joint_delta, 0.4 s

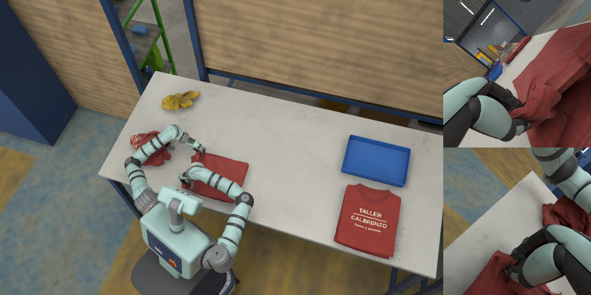R joints 103 8 -68 89 109 -75 17, 334 223 903, 2 -8 -100, -26 96 -8, 1, tips 13 34 103, 17 47 105, 3 49 104. L joints 37 70 -9 96 140 -80 -30, 525 293 904, 12 -31 -94, -32 88 -33, 4, tips 13 -32 104, 18 -49 105, 3 -49 105. Torso joints 157. Base. Camera -146 -673 2877, 33 39 -86, 64 -76 -9

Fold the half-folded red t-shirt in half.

R496486489489485505500499t501508497i500494498m500498499 L482490507492500500478496t500489496i500507497m500503499
